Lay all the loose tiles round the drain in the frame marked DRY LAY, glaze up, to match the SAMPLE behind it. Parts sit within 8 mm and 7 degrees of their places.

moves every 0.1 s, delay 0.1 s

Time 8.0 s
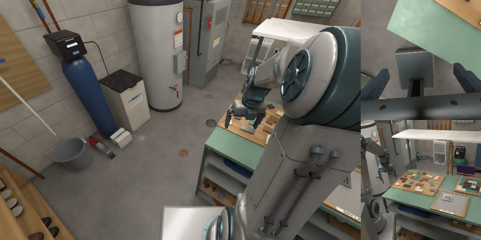C546 R569621361500600500600500498110e547518288

B530497417
B529498421
B528498424
B527498427
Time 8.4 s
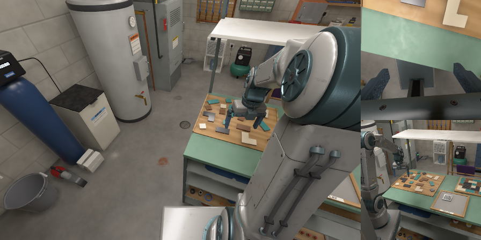C546 R569621361500600500600500498110e547518288

B525498431
B522498438
B519498445
B517499453
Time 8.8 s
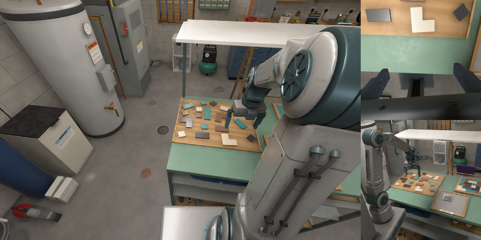C546 R569621361500600500600500498110e547518288

R499500500 B514499462
B511499471
B507499479
B504499488
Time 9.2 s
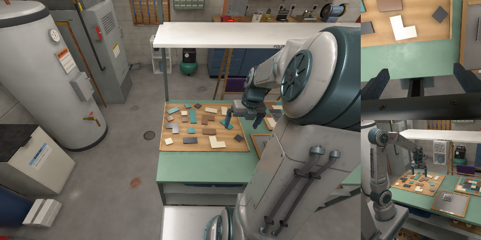C546 R569621361500600500600500498110e547518288

R499500500
hold
hold
hold
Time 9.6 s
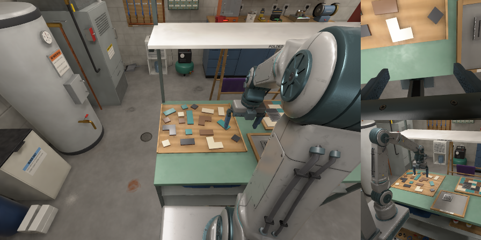C546 R568621361500600500600500498110e547518288

R496507505500500500460 B500500500
R492515511500500500460
R486523519500499500460
R483528524500499500478
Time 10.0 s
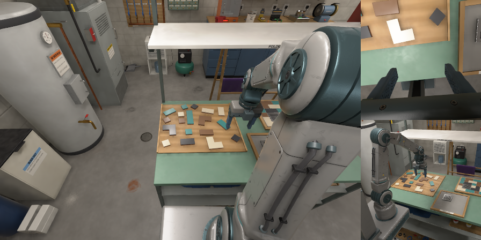C546 R567624363500600500600500498070e547519291

R479532528
R477534531
R476533531
R476531532501499500500
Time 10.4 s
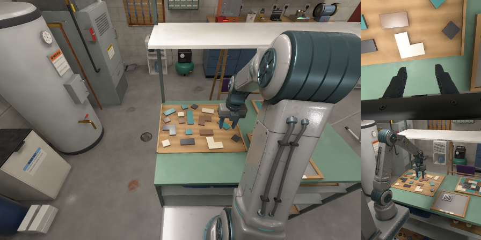C546 R558637375500600499600500499048e547525306

R476528532
R477526532
R477524532
R476522532501499500500
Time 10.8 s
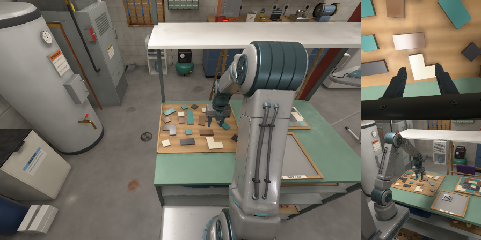C546 R549649388501600499600499499048e544534322

R476520531
R477518531500499500500
R477515532
R477513532
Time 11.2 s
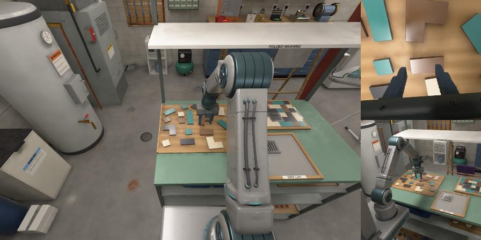C546 R539658402501600499600499501048e540544334

R476511532501499501500
R477509531
R478506529501499500500
R480504526
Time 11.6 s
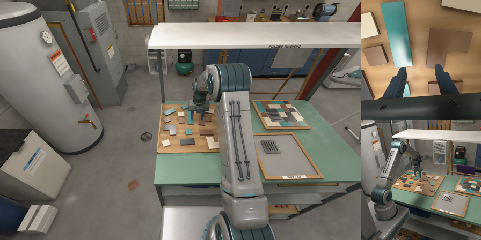C546 R529662415500600500600500502048e535555343

R484502521500499500500
R489501516
R493500511
R496500506
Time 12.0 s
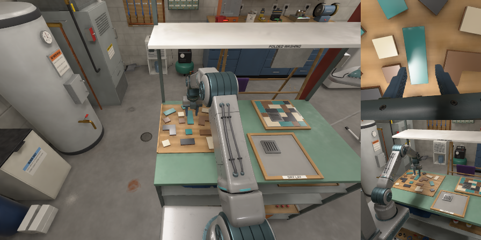C546 R522664425501600499600499503048e532563348

R498500503
hold
hold
hold
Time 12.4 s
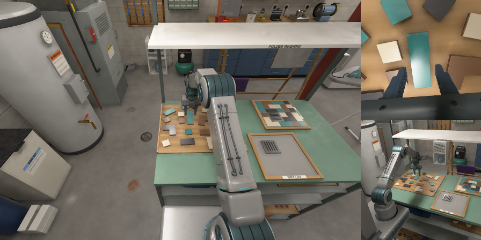C546 R521664427501600500600499503048e531565349

R500508501
R501515501
R501518501
R501514501
